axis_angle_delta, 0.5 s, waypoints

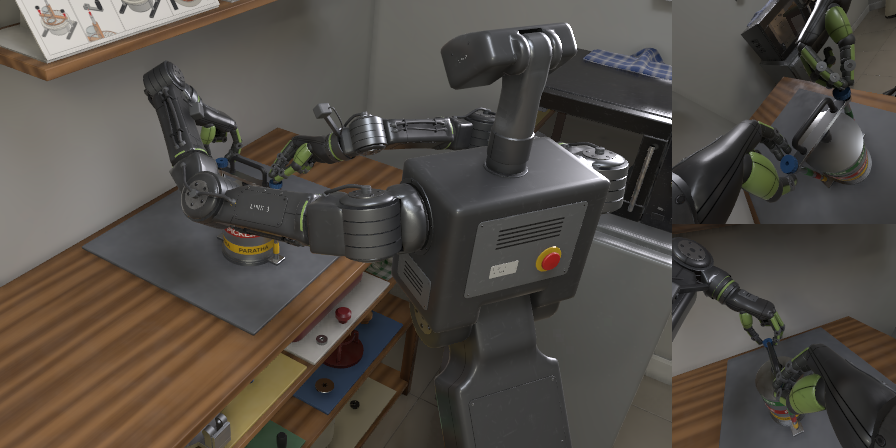R 434 243 234, 2 72 -70, 100 -2 1, 0, tips 16 41 124, 24 50 125, 6 49 123, -10 42 61, -21 41 55. L 565 330 219, 0 0 -100, -23 97 0, 28, tips 14 -26 124, 24 -70 125, 6 -67 125, -9 -40 62, -21 -40 56. Base. Camera -716 610 933, 76 -33 -56, -37 -93 5

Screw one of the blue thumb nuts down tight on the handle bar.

right position: -0.1 0.0 -0.8; rotation: -0.77 0.63 -0.02 0.7; gripper: 0.0; thumb: 0.0 0.4 -0.1; index: -0.1 -0.2 -0.1; middle: 0.0 0.0 0.1; ring: 0.0 0.0 0.0; little: 0.0 0.0 0.0
left position: 0.0 0.1 -0.1; rotation: 0.00 0.01 1.00 16.2; gripper: 3.1; thumb: 0.1 0.3 0.0; index: 0.0 0.0 0.0; middle: 0.0 -0.2 0.0; ring: 0.0 0.0 0.4; little: 0.0 0.0 0.2
base: 0.0 0.0 0.0
